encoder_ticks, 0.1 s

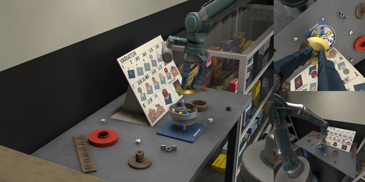R joints 2 4 121 9 50 29, 456 12 171, 10 12 -99, 59 79 16, 21. Torso joints 92. Base. Camera -420 1112 719, 67 -64 -38, -70 -72 -1
2076,2096,3423,2152,2612,2375,21,92,0,0,2048

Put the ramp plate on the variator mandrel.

2019,2086,3446,2166,2602,2348,0,92,0,0,2048
